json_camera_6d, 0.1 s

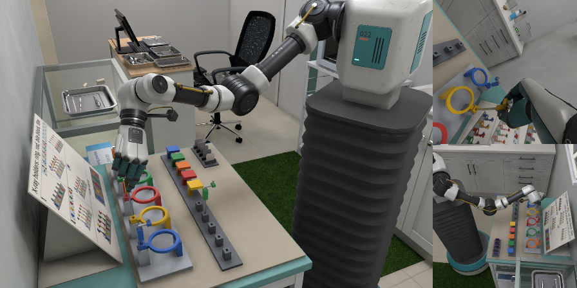R -212 97 876, -33 90 28, 38 40 -84, 2, tips 15 34 124, 16 57 126, 7 45 63, -10 43 56, -22 42 51. Base. Camera 686, -1 -88 -48
{"arm": {"position": [-0.212, 0.097, 0.876], "rotation": [0.863, 0.174, 0.475, 0.379, 0.397, -0.836], "gripper": 0.002, "thumb": [0.015, 0.034, 0.124], "index": [0.016, 0.057, 0.126], "middle": [0.007, 0.045, 0.063], "ring": [-0.010, 0.043, 0.056], "little": [-0.022, 0.042, 0.051]}, "base": [0.000, 0.000, 0.000]}

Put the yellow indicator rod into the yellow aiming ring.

{"arm": {"position": [-0.212, 0.105, 0.880], "rotation": [0.863, 0.177, 0.473, 0.380, 0.390, -0.839], "gripper": 0.000, "thumb": [0.018, 0.046, 0.121], "index": [0.018, 0.045, 0.121], "middle": [0.007, 0.045, 0.063], "ring": [-0.011, 0.043, 0.056], "little": [-0.022, 0.042, 0.050]}, "base": [0.000, 0.000, 0.000]}
